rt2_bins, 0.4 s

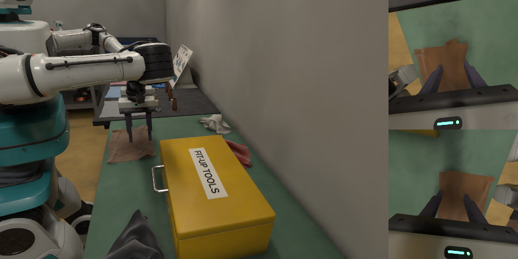R 372 27 60, 0 0 -100, -98 20 0, 62. L 400 164 60, -1 0 -100, 98 -21 -1, 62. Base. Camera 215 -765 511, 40 79 -46, 90 -43 3

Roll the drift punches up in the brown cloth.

0 141 125 129 128 128 128 131 141 126 129 128 128 128 131 128 128 128
